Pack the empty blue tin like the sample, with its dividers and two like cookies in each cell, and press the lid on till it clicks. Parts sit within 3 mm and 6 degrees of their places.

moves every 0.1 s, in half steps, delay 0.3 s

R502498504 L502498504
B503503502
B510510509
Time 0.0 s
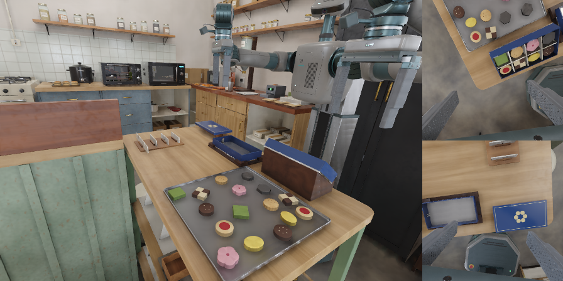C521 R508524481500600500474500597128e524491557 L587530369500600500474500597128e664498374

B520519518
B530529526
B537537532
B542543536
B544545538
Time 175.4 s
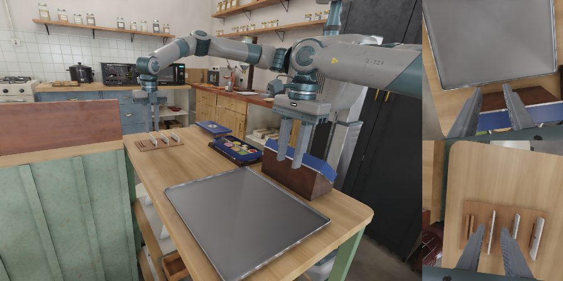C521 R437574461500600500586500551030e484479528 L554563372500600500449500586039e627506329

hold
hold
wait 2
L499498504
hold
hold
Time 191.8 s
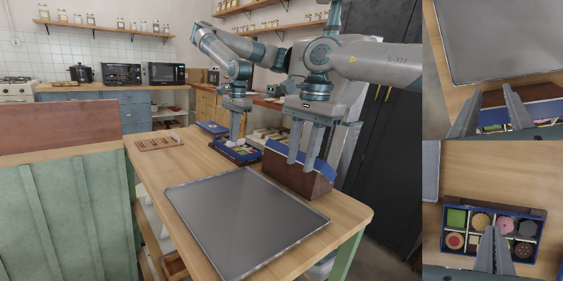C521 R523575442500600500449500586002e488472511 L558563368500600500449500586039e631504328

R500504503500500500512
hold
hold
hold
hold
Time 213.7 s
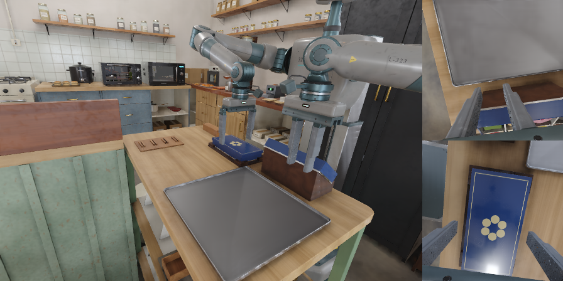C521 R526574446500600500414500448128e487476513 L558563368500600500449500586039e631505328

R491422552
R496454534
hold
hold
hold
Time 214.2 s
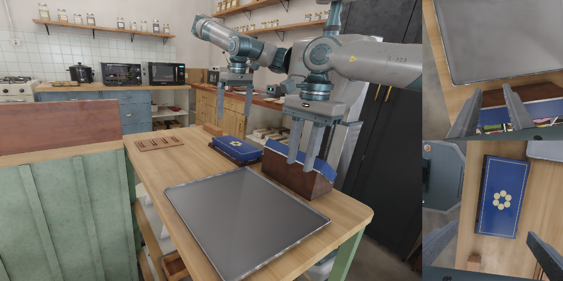C521 R523553458500600499415499448128e488461531 L558563368500600500449500586039e632504328

hold
hold
hold
hold
hold
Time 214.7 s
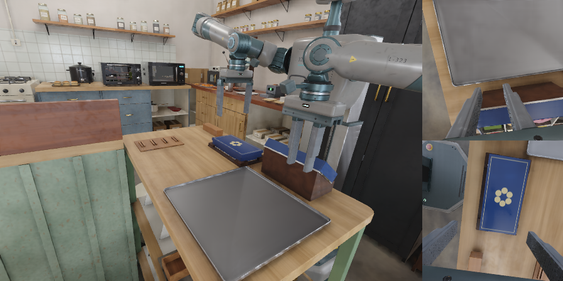C521 R523551459500600500415500448128e488459533 L558563368500600500449500586039e631504328

hold
hold
hold
hold
hold
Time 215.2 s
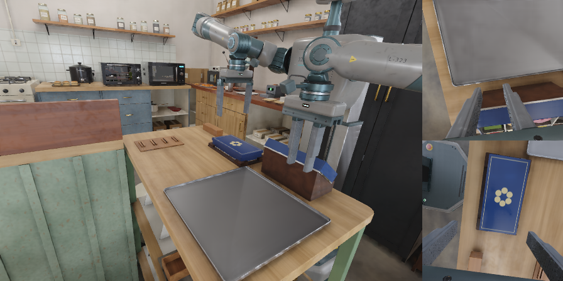C521 R523551459500600500415500448128e488459533 L558563368500600500449500586039e631504328

done
